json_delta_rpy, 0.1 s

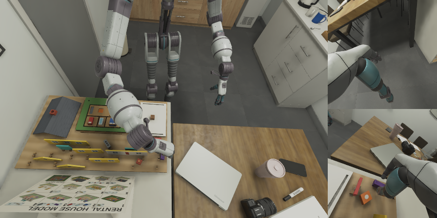R 744 -152 807, -1 0 -100, 40 92 0, 18, tips 21 32 153, 23 85 155, 9 54 92. L 304 391 621, -14 -9 -99, -99 -3 15, 119, tips 22 14 152, 30 -130 154, 6 -130 154. Base. Camera 964 -267 1661, -49 17 -85, 20 98 8

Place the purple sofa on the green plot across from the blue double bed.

{"right": {"position": {"x": 0.2, "y": -0.3, "z": -5.5}}}
